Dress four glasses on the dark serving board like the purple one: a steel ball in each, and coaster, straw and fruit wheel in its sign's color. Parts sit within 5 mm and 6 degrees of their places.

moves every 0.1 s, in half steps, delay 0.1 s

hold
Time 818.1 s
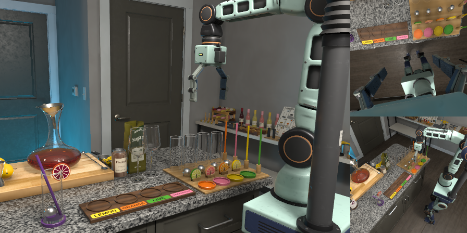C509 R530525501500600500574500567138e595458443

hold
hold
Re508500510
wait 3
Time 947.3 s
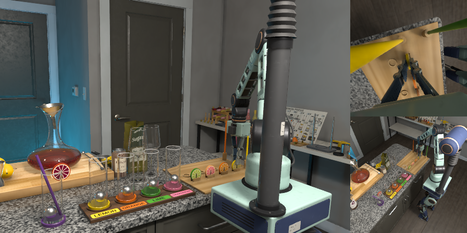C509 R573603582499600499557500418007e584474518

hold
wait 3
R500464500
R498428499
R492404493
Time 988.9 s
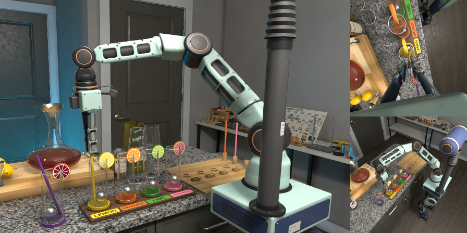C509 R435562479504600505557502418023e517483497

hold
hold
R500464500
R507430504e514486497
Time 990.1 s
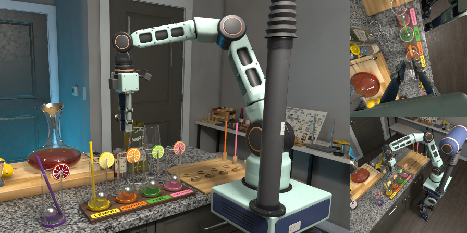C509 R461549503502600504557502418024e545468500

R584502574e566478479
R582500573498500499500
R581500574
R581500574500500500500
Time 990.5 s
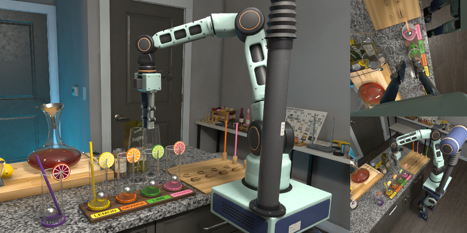C509 R479549519502600503557501418024e560463495

R583500575
R584500574e529492478
R580502573498500499500e524496491
R580502576e518498497
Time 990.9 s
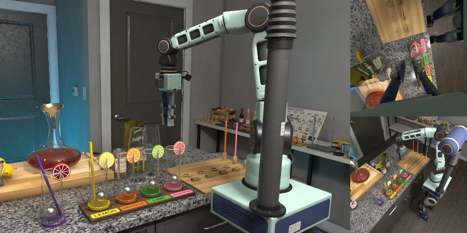C509 R496549536501600503557501418024e567460488

R579502578e518500506
R577500578500500500500e520504517
R575500582e523508528
R575500585e526510539
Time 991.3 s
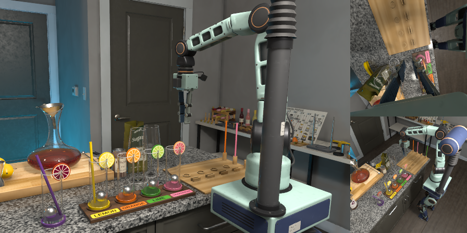C509 R513549553501600501557501418024e572460489

R571502584500500500500
R568502585
R570502586
R570500589500500500500
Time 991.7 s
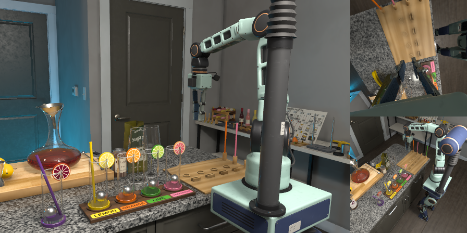C509 R528549572500600501557500418024e577463499

R569500588e530532560
R568502585e530534560
R570502586e525538559
R567500587500500500500e521542559
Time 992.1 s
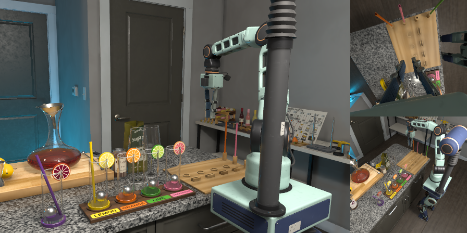C509 R543550591500600500557500418024e584470512

R567500587e517546561
R569502588e513552564
R570504586
R565508583
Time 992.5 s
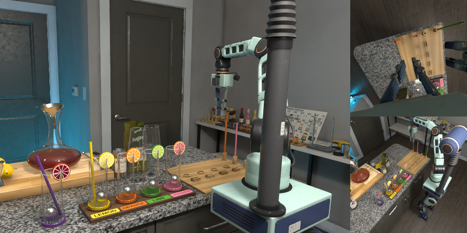C509 R558550610499600499557500418024e587480526

R552524566
R533540546
R517528522
R505508508
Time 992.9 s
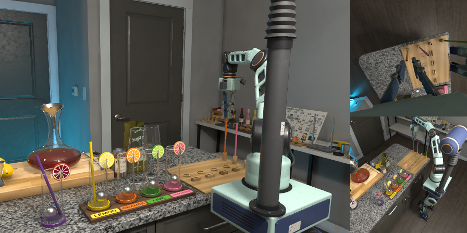C509 R567556623499600499557500418024e587492537

R500498500
hold
R499504502
R495526504
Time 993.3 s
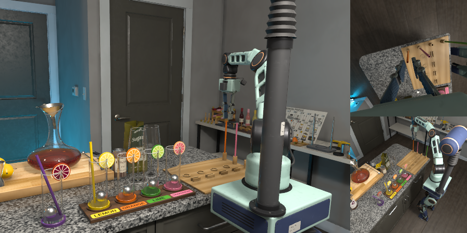C509 R568556623500600500557500418024e587493538

R492548505
R493552503
R497538501
R500520500
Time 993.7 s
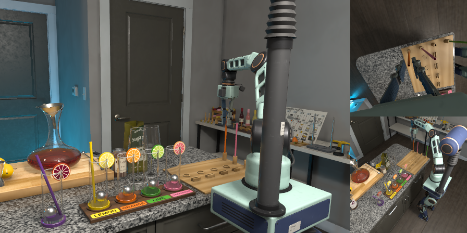C509 R566565624500600500557500418024e588494538

hold
hold
hold
R500498500499500502476
hold
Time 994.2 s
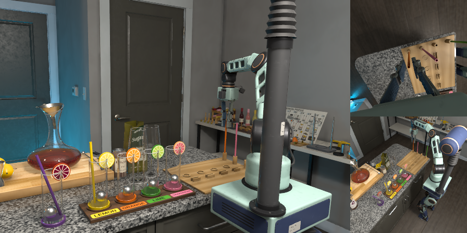C509 R566566624500600500557500418024e588494539

R500500500500500500500
hold
hold
hold
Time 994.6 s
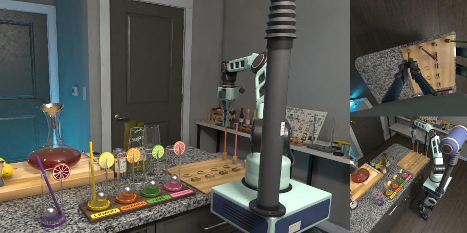C509 R566566624499600500557500418007e588494539

hold
hold
R500464500e500500500
R498426499
R496404491
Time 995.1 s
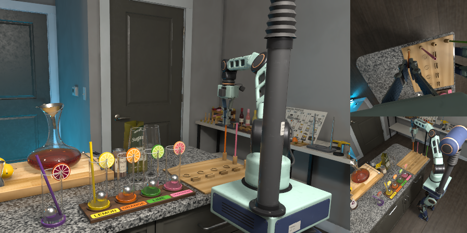C509 R566561624499600500557500418006e588494539

R486404480
R467422457
R448448434
R439466419e503436437
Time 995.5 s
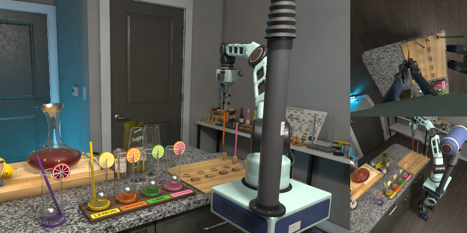C509 R562543618500600500557500418006e585489535

R435474414
R433480413
R434480416
R435480414
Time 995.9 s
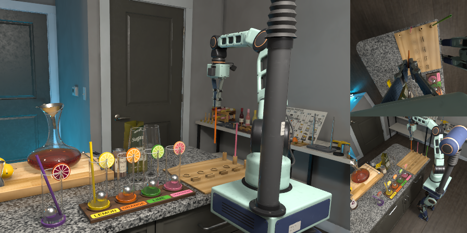C509 R548538599500600500557500418006e584475520

R435480414e485464440
R433480413
R434480416
R432480415
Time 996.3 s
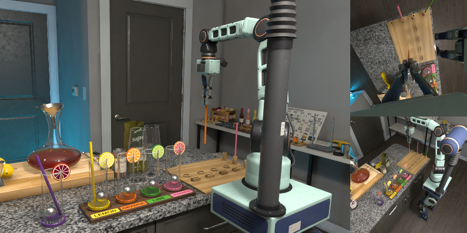C509 R534533580500600500557501418006e580466506

R435480414
R435480414
R434480416
R431480417
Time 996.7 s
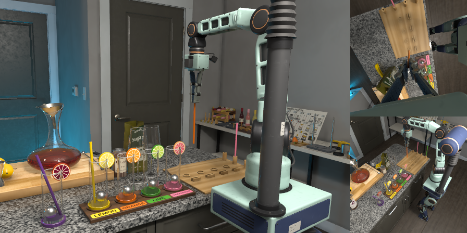C509 R520529561500600500557500418006e574461492

R428480417
R427480419e487494476
R428480422e489498487
R427480426e489500496
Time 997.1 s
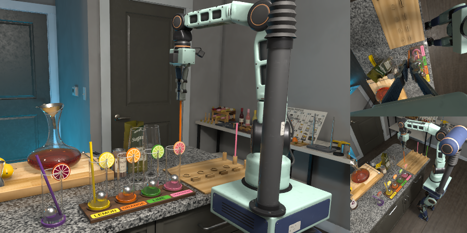C509 R505525543500600500557500418006e569459483

R424480424e489502507
R421482425
R423482426
R424482429
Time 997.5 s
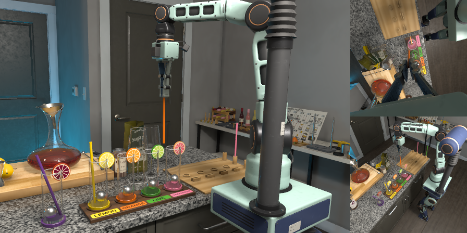C509 R489521527500600500557500418006e567459485

R421480425
R423480426
R423482426e449520535
R421488425e438524530
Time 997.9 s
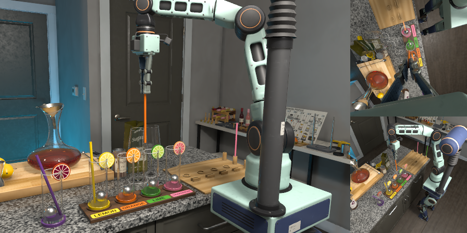C509 R472516510500600500557500418006e558462492

R425500430499500502500e435524519
R445526448e457516509
R467546469e481508505
R487536487
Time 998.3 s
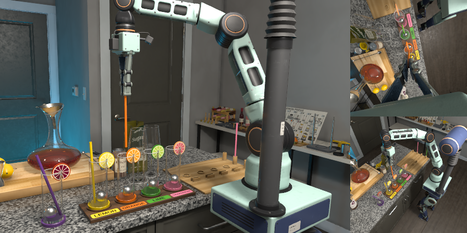C509 R459519497500600500557500418006e545467497

hold
hold
hold
R498538499
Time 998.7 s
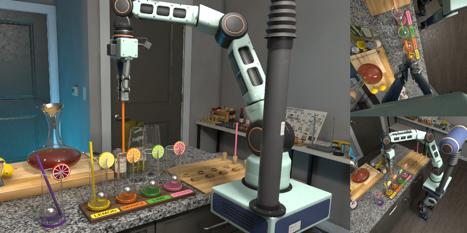C509 R458522496499600500557500418006e545467497

R497576501
R497596501496500502500e510502515
R496604502495500504500e508506521
R496602502e502508520
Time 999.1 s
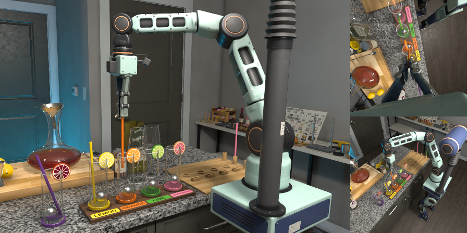C509 R457538496499600499557499418006e546467498

R497590501498500503500e497508517
R498562499
R500538500
R500524500
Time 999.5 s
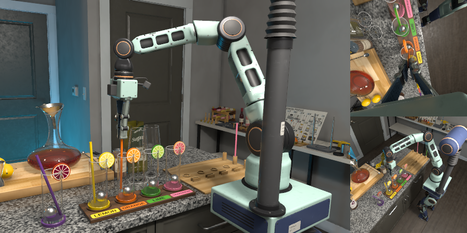C509 R457555496497600497557499418006e545469502

R500518500
R501516498498500499500
R504514498498500496500
R505508496498500496500
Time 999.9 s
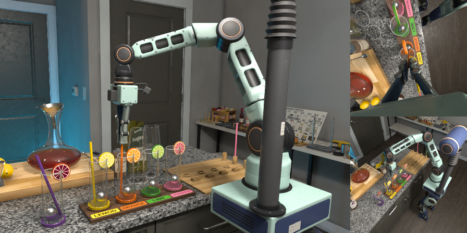C509 R457559495498600496557498418006e545470503

R507504497498500496500
R508504498499500495500
R509504501500500493500
R502504501500500493500
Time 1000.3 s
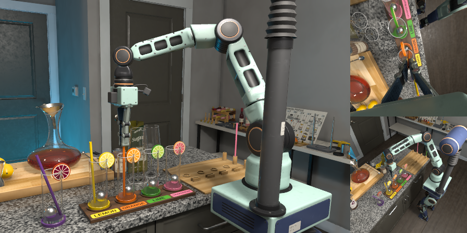C509 R459560495502600495557495418006e544470504

R497504501
R488504500
R485502502
R485502502504500500500
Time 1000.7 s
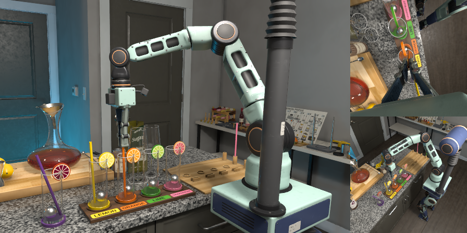C509 R457561495504600495557494418006e541472505

R487502502506500501500
R489502498511500502500
R493504496512500500500
R495504497509500501500
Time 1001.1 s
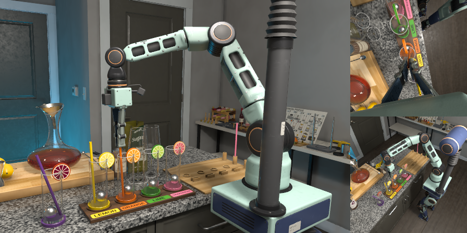C509 R455561495505600500557497418007e538473504

hold
R500504504503500502500
hold
R499504502503500502517
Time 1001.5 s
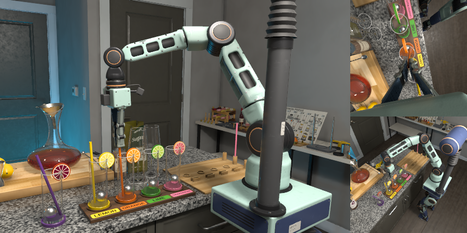C509 R455561494505600502557499418007e537473503

hold
hold
hold
hold
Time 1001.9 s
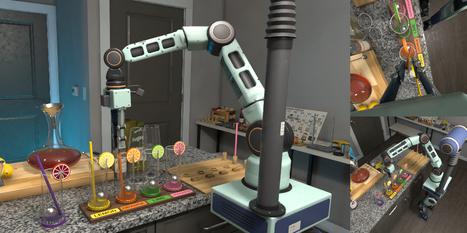C509 R454562494504600503557500418024e537473503

hold
R500500500500500500476
hold
hold
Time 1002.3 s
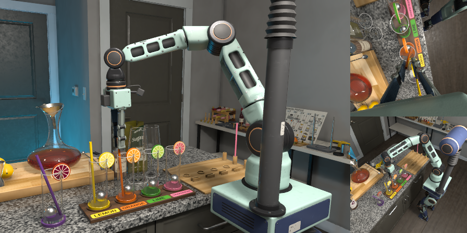C509 R455562494504600503557500418017e537472502

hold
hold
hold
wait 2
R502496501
